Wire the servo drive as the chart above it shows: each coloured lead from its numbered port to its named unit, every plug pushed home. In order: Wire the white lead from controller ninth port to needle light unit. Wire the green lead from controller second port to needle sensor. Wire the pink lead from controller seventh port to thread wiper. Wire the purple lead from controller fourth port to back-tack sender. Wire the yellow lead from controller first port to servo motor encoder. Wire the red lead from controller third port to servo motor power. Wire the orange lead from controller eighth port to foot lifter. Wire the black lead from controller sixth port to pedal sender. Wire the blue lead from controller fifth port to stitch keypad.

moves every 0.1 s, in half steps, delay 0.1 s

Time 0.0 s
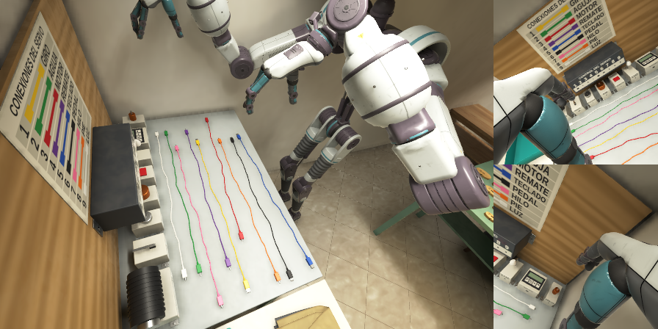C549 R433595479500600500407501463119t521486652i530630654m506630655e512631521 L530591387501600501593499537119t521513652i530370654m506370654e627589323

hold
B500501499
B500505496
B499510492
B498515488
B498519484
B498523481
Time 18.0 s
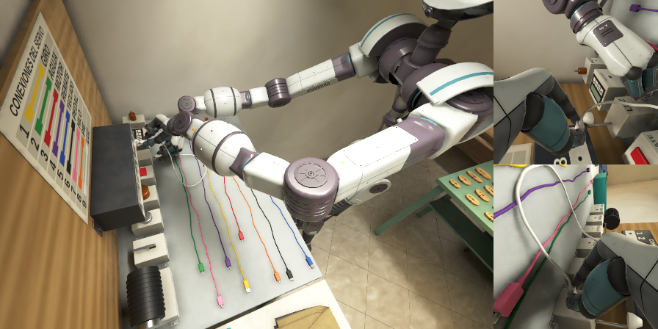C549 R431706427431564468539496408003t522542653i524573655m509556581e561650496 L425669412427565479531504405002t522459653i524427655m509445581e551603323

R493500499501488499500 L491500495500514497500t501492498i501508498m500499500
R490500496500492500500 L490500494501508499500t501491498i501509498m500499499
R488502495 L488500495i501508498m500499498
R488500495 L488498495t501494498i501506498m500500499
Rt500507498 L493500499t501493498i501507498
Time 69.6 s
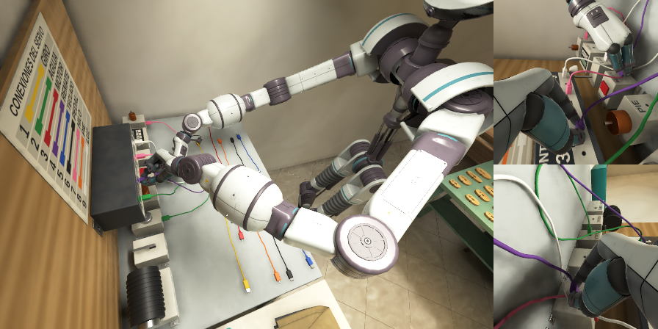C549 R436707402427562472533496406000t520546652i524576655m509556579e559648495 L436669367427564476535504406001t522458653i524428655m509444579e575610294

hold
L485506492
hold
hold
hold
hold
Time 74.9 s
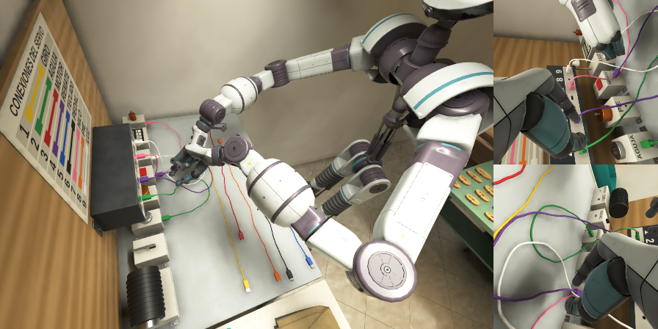C549 R458696416439579505503509400011t521536653i523580655m509555593e561639523 L465663365439564453564504423011t522464653i523420655m509446590e590621286

R518490543509530481500 L570526442500466500500
R515490546507530483500 L571528435497466500500m500500502e542508476
R514494547505530486500 L574530432499466499500e544504475
R513492549504530490500 L574534429499466499500e545502476
R513494549504530493500 L572536428499466499500
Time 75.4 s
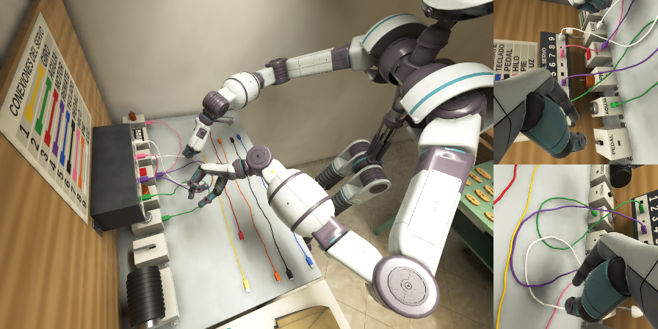C549 R463694428455586525479517404011t521536653i523580655m509555593e562638526 L484669348456564438584505445011t521464653i523420655m509446593e602624280

R511494547501528496500 L571536426499468499500
R510500549501528499500 L569538425499468499500
R509500550500528503500 L566538425499468499500
R509500548500528506500 L566538425499468499500
R507502546501530508500 L565542427499466499500e534492482
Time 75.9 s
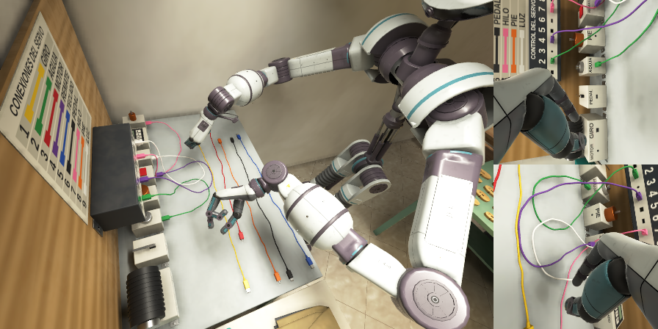C549 R466693442464586536455518412011t521536653i523580655m509555593e566640532 L503678329475564428595505471011t521464653i523420655m509446593e615624274

R507506546501530511500 L564544425499466499500
R507508541502530515500 L558544429500466497500
R508512539505530518500 L554544430500466497500
R505512537507532519500e521524503 L547542438499466499500
R503514532507532522500 L542542444499466499500
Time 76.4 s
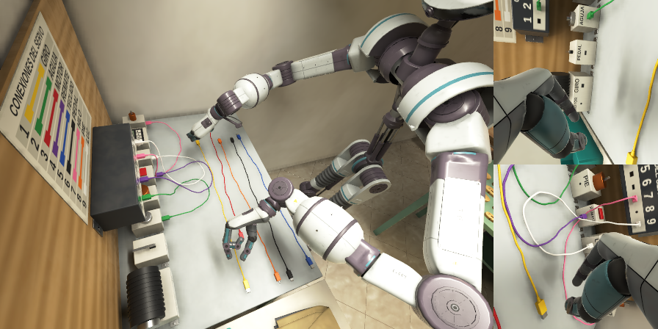C549 R468695454465581547432512428011t521536653i523580655m509555593e573645537 L520689310497565424600504500011t521464653i523420655m509446593e624622270

R502518525510530525500 L533540454499466499500
R503524518511528523500 L526538464501466499500
R501526511513528522500 L518536473501468499500
R502528507513526522500 L513538479500472497500
R502534504511520518500 L508542485499478499500
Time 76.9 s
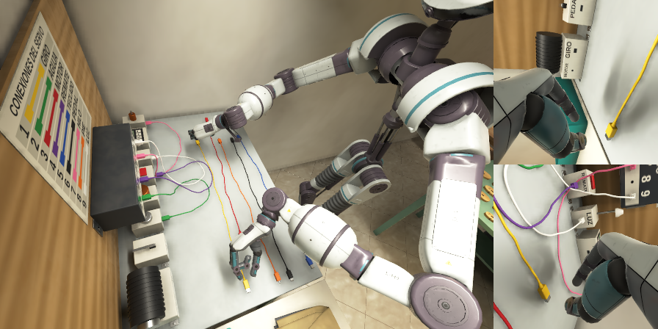C549 R469699460465570562414501449011t521536653i523580655m509555593e578653532 L529698300519565426596504529011t521464653i523420655m509446593e625627272

R501540501509512511500 L504542490499486499500e488522516
R500534500506506505500 L501534496e491512510
R501526499 L500524500500498500500
L501514501
R500504500
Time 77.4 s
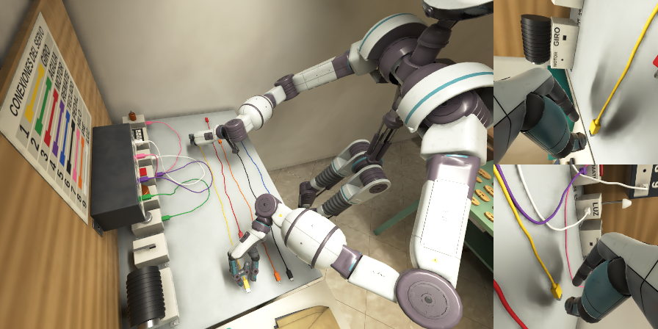C549 R469707461465565568410497457011t521536653i523580655m509555593e580658526 L530707299527564428593503537011t521464653i523420655m509446593e622633276

hold
hold
R500502500
hold
R500494500
R500484500
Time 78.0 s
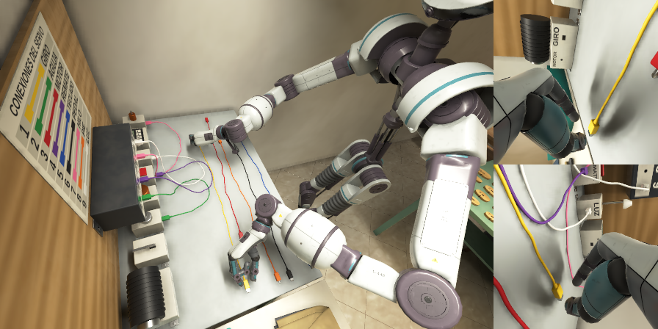C549 R469707461465564568410497456011t521536653i523580655m509555593e580659526 L530707299526564428593503537011t521464653i523420655m509446593e622633276

R500468500499498499500t500504500i501496500e489486512
R500452500497496495500t500506500i501494500
R500448500495494488500i501494500
R500454497489488479500t500505500i500494500
R500460497486482474500t500504500i500494500
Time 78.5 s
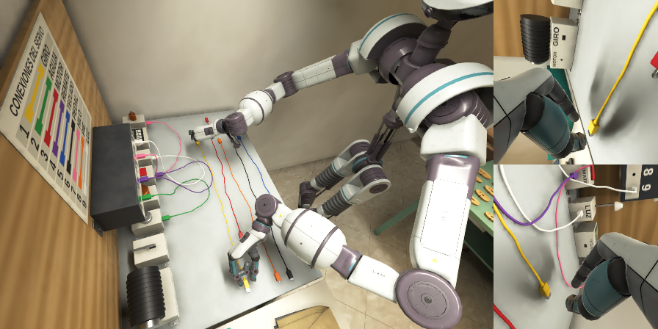C549 R469699460466567566411500454004t521540653i524575655m509555593e577655529 L530707299526564428593503537011t521464653i523420655m509446593e622633276

R503464497484480470500t500504500i501494500
R501466496485480468500t500505500i501494500
R499470492485480468500t500505500i501495500
R498472487485478468500t500505500
R497474482487478467500
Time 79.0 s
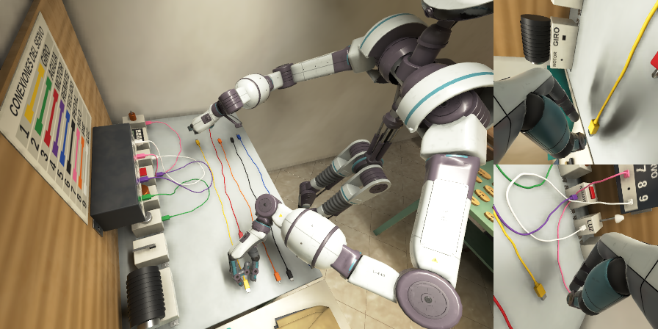C549 R470690459474582552422515439000t522547653i525567656m509555593e573647535 L530707299526564428593504537011t521464653i523420655m509446593e622633276

R497476479490478467500t500505498i501493498m500500499
R498478475491476468500t501510497i502489497m500499496
R497478473492474469500t500504499i500495499
R497480468494474471500i500497499m500500496
R495482461495472472500t500502499i500498499m500500497
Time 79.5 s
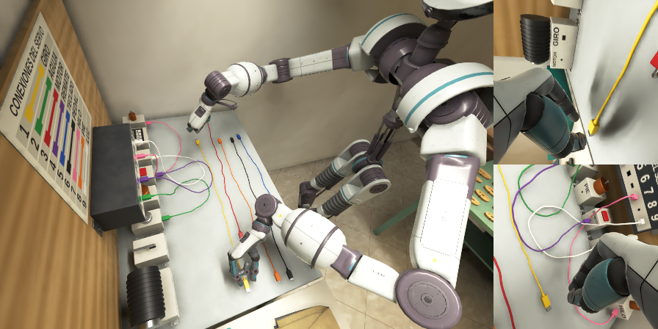C549 R470684452488591541443528422000t521549653i526565655m509554590e566639532 L530707299526564428593503537011t521464653i523420655m509446593e622633276

R496486453497470473500t500502499i500499500m500500499
R495488448499468480500t500502499i500501500m500500502
R495492442499466486500m500500503
R493494438500464494500t500504499i500501500m500500503
R493498438499464501500e476484458 L500500500
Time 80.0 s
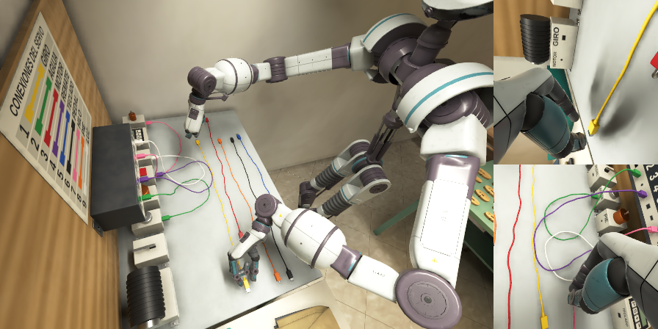C549 R469681440496593537473535410000t521547654i525564655m509554589e556633519 L530707299526564428593503537011t521464653i523420655m509446593e622633276

R492502440496464510500t500503499
R492504445494466516500m500500501
R493508451490470520500
R492510458487472523500
R489512464485474526500
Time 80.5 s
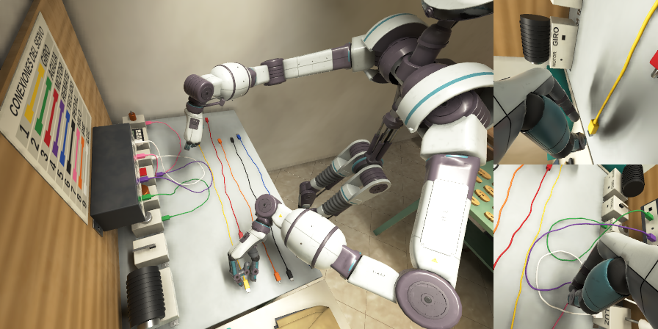C549 R466681425476593530499530405000t521547654i525563655m509554591e553633512 L530707299526564428593503537011t521464653i523420655m509446593e622633276

R490514469483476528500
R489514474482478527500m500500499
R490514475480478528500i500502500
R487514478479478527500
R485518484476478527500
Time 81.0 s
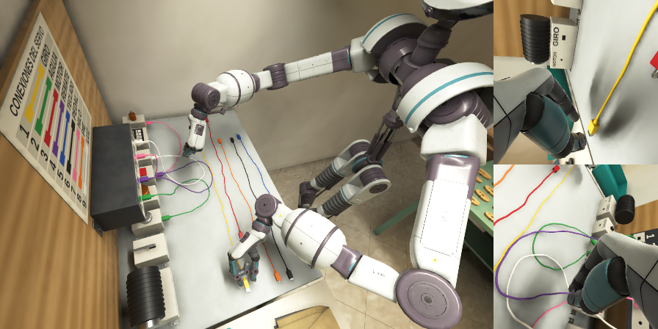C549 R462684415451587508515517403000t521547653i525563655m509554591e559640515 L530707299526564428593503537011t521464653i523420655m509446593e622633276

R484518488475480526500
R484520491475482526500
R482520490476482524500
R478522489477482523500t500503499
R472524486483488517500
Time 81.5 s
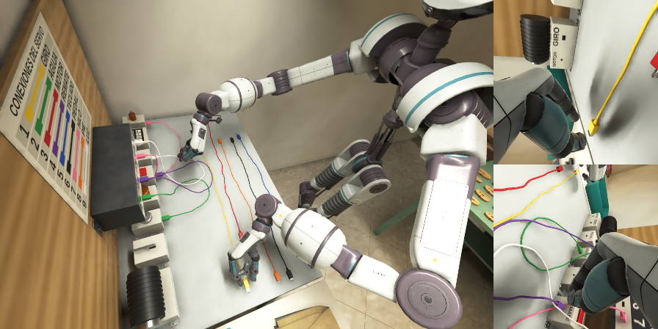C549 R458688410434573481530502404000t521547654i526563655m509554591e566649518 L530707299526564428593503537011t521464653i523420655m509446593e622633276

R464526487489494509500
R465524488495496506500
R475518489
R487512494
hold
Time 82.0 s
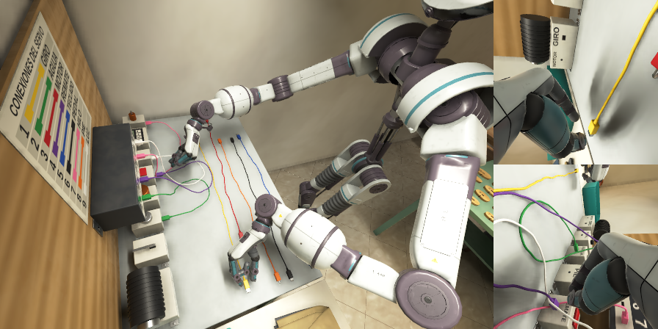C549 R450694407430565470536496407000t521547653i526563655m509554591e566652510 L530707298526564428593503537011t521464653i523420655m509446593e622633276

R499500501m500500499
Ri500503501
hold
hold
R483500495t500506498i501497499m500500499
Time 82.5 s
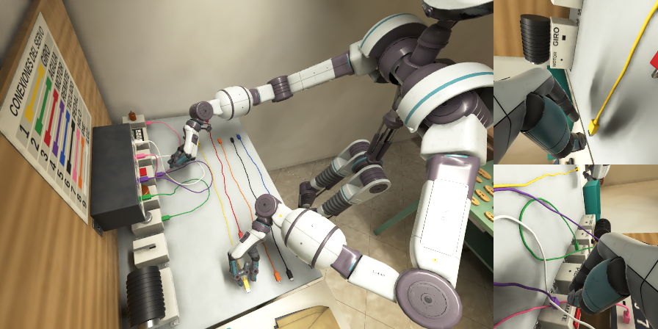C549 R449694406430565470536496407000t521547653i526565655m509554590e566652509 L530707299526564428593503537011t521464653i523420655m509446593e622633276

R465498491t501512496i502489496m500500497
R454494486501502499500t502517493i503484493m500500496
R452494484t501506497i501497498m500500496
R455496490t500501499i499504501m500500496
R463496494500500500500t500502499
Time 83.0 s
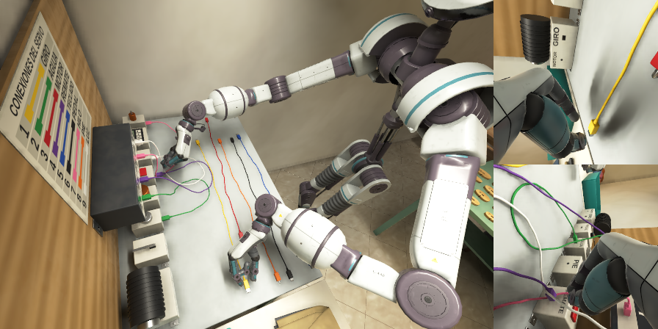C549 R441694404430565471535496407000t521548652i528561654m509554586e561649501 L530707299526564428593503537011t521464653i523420655m509446593e622633276

R473498495t500504499i499500499
R480498493t501507498i500496498m500500501
R487500491t501503500i499501500m500500503
R494502489t501495500i498515502m500500507
R499502489t501490500i497519501m500500508
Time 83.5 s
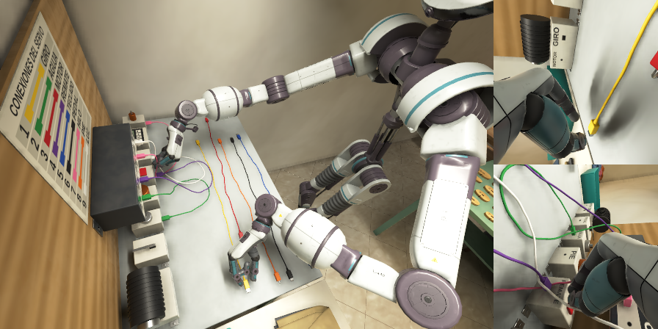C549 R434693402430565470536496407000t520546653i527561654m509554585e557645494 L530707299526564428593503537011t521464653i523420655m509446593e622633276

R503502487t501489500i498517500
R506500487t500493500i498509499
R506502487i499503500
R505504488
R504508490t501500501i500499500
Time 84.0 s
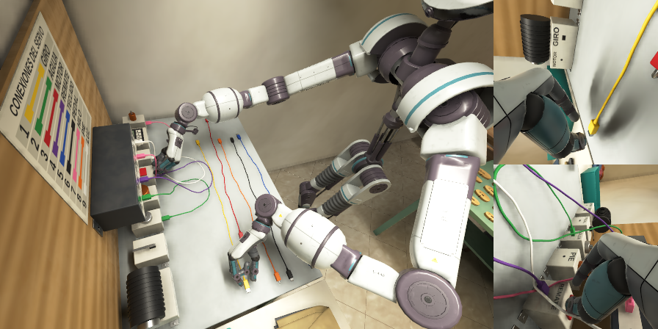C549 R434694399430565471535496407010t521536653i523580655m509554592e557645492 L530707299526564428593503537011t521464653i523420655m509446593e622633276

R505516497i500499500
R506524502
R506526508t500501500
R503522508e503504505
R500512506
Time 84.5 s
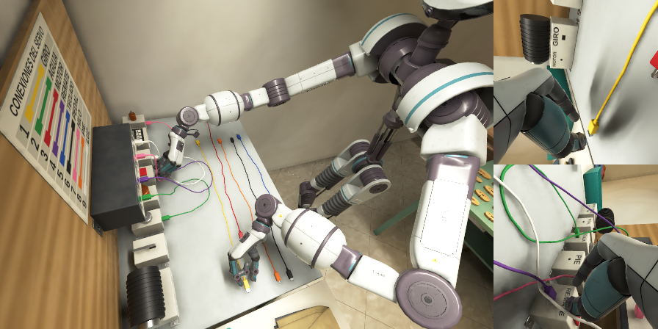C549 R436698398430565471535496407010t522536653i523579655m509554592e558647491 L530707299526564428593503537011t521464653i523420655m509446593e622633276

hold
hold
hold
R503506505t500499500i500502500
R503510511t500498500
R505516515
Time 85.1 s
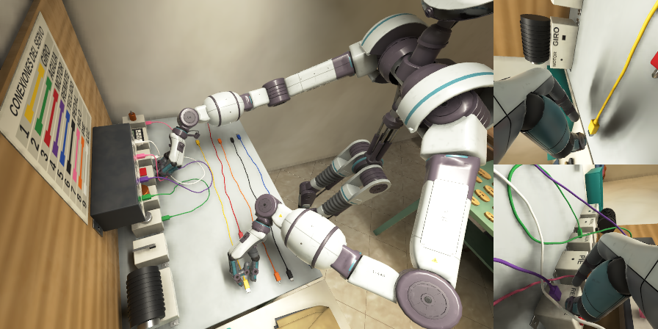C549 R436700399430565471535496407010t522537653i523579655m509554592e558647492 L530707299526564428593503537011t521464653i523420655m509446593e622633276

R505518512
R505522507
R503522503
R501518501
R501514501
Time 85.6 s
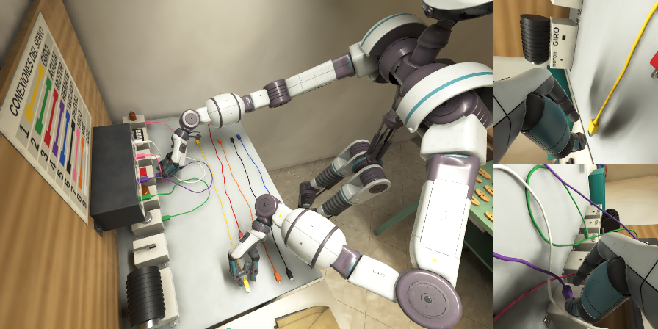C549 R437705402430565471535496407012t521535653i523581655m509554592e560649492 L530707299526564428593503537011t521464653i523420655m509446593e622633276

hold
hold
Rt500503500i500498500
Rt500506500i500495500
Ri500495500
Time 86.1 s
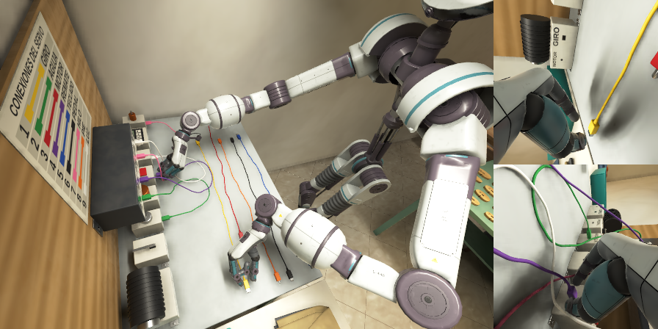C549 R437706402430565471535496407012t521535653i523581655m509554592e560650492 L530707299526564428593503537011t521464653i523420655m509446593e622633276

Rt500505500i501494500
Rt500505500i501494500
Rt500505500i501494500
Rt500504499i500496499
Rt500510497i501490497m500500497
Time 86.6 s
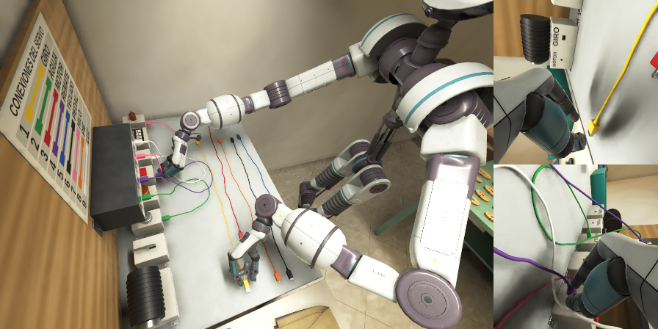C549 R437706402430565471535496407003t522541654i524574656m509554592e560650492 L530707299526564428593503537011t521464653i523420655m509446593e622633276

Rt501515495i502485495m500499496
Rt501515496
Rm500500496
Rm500500496
Rm500500496
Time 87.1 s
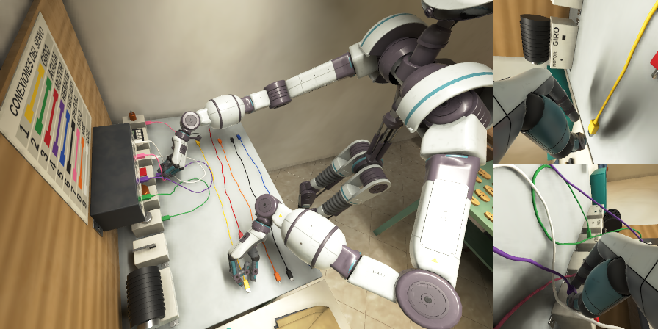C549 R437706402430565471535496407000t521542654i524573655m509553588e560650492 L530707299526564428593503537011t521464653i523420655m509446593e622633276

Rm500500496
hold
Rt502517495i503483495m500500496
R497500497501502499500t502523492i504477491m500501497
R496500496501504496500t502524492i504476491m500501497
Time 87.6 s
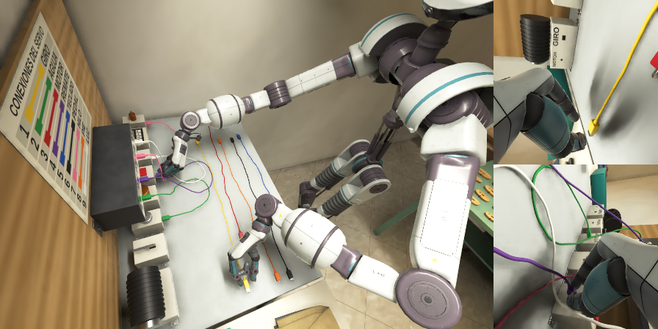C549 R437706402430565471535496407001t521543654i524573655m509554582e560650492 L530707299526564428593503537011t521464653i523420655m509446593e622633276

R491498495
R491502495501502499500i504476491m500501498
R488504495
R486504495
R484504494
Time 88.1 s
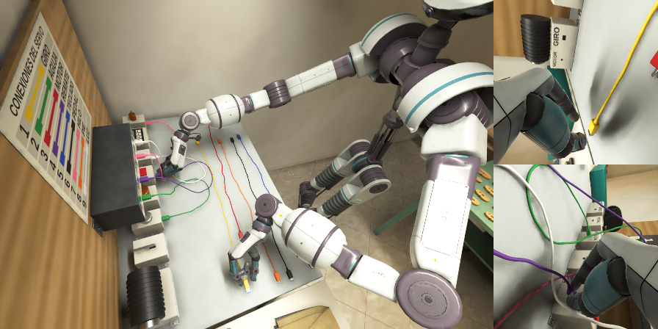C549 R437706401431567473533496406001t521543654i524572655m509556579e559649491 L530707299526564428593504537011t521464653i523420655m509446593e622633276

R481506494
R481506494
R486506495
hold
hold
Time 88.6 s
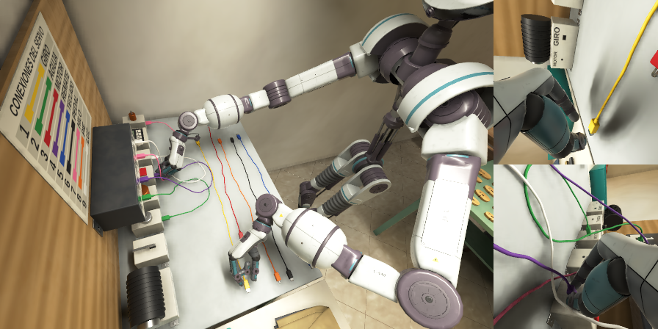C549 R435706401431567473533496406001t522543654i524572655m509556578e558648488 L531707299526564428593504537011t521464653i523420655m509446593e622633276

hold
R487506497t502522492i504479492m500500501
R491504498t501512496i502489496m500501504
R496504499t500500499i500501499m500499510
R500504500t499496500i499505500m500499508
Rt499496500i499506500
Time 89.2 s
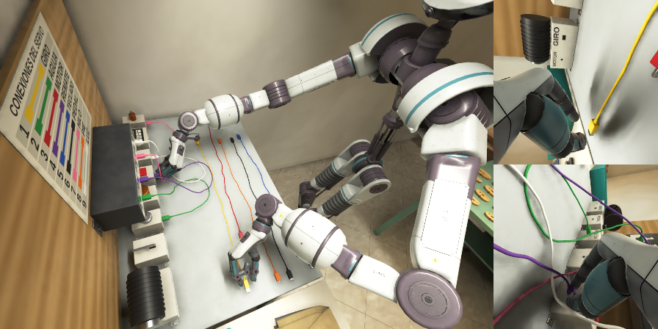C549 R435706401431567473533496406003t522541653i524574655m509555585e559648489 L530707299526564428593504537011t521464653i523420655m509446593e622633276

R501500501t500496500i499505500m500500503
R510492504t500498500i500502500
R525484508t500500499m500500503
R539474516t500501500i500499500m499500503
R549468520501502499500t500499500i500501500
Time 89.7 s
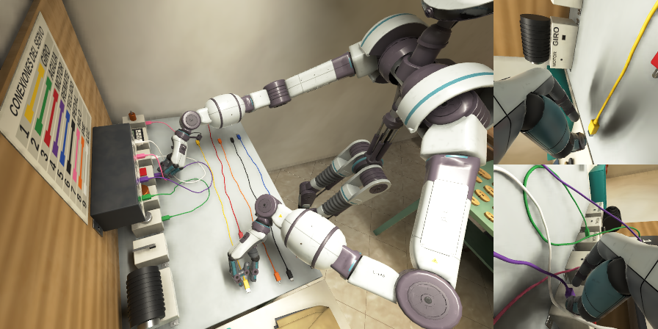C549 R439704402431567473533497406008t521538653i524579655m509555590e560649493 L530707298526564428593503537011t521464653i523420655m509446593e622633276

R551466521504506496500t500498501m500500502e519502575
R548472518508512491500t500498500
R538480518512518487500
R532488515516522482500
R527488521517526481500
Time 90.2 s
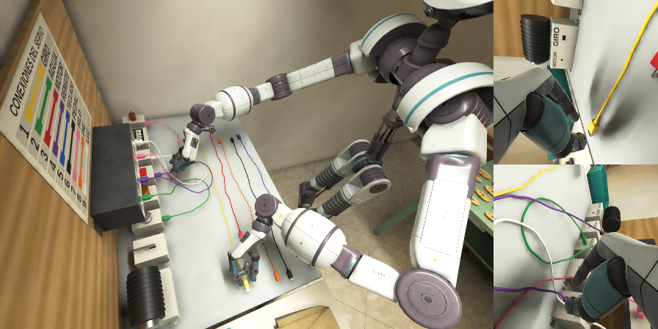C549 R451698408434573486523502403011t521536653i524580655m509555593e564650510 L530707299526564428593503537011t521464653i523420655m509446593e622633276

R526488525516528479500
R525488535514530481500
R524490540513530479500
R523490547512532481500
R520488550509532484500
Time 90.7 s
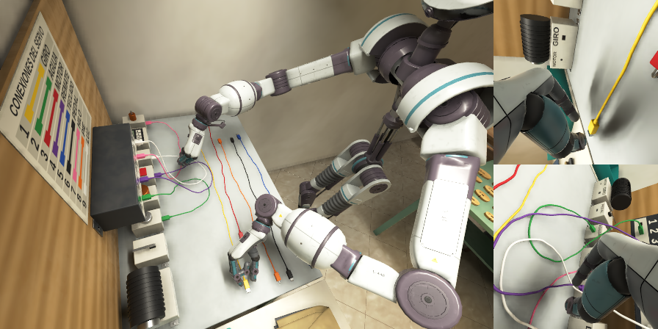C549 R458695417447584512498513401011t521536653i524580655m509555593e563647514 L530707299526564428593503537011t521464653i523420655m509446593e622633276

R520490555508534485500
R521492561505536488500
R521494564504536493500
R518498567503536497500
R515498564501536501500
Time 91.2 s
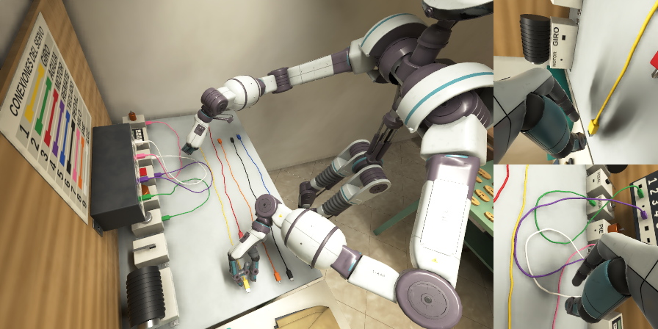C549 R464693433462588530470519407011t521536653i524580655m509555593e566647521 L530707299526564428593503537011t521464653i523420655m509446593e622633276

R514500563500538506500
R513504557501536511500
R512506553502534515500e534518528
R510510549505532518500
R508510542507532519500
